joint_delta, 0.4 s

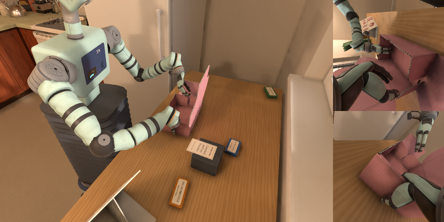R joints 54 34 -56 86 91 -65 -11, 485 -34 795, 0 -3 -100, 20 98 -3, 3, tips 12 31 104, 17 46 104, 3 47 103. L joints 24 19 1 112 80 -100 -55, 516 184 899, 66 2 -75, 4 100 7, 26, tips 13 -18 104, 18 -57 105, 4 -58 105. Torso joints 247. Base. Camera 621 -710 1497, -20 75 -63, 97 24 -2

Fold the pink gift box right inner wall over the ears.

R496500499499497503497497t507535479i499479488m501492497 L607599509365730387697504t499500500i500497500m500497500 B500500500
